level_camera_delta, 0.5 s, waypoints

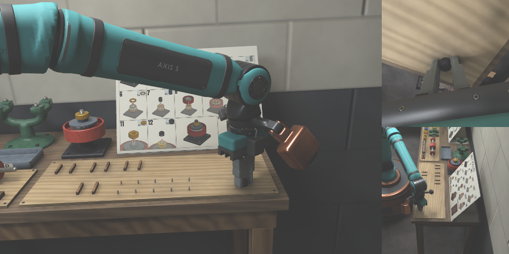R 99 403 700, 0 100 0, 79 0 61, 20. Camera 418, -2 36 93, 100 5 0

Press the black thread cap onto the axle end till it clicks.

R481438511500499500480
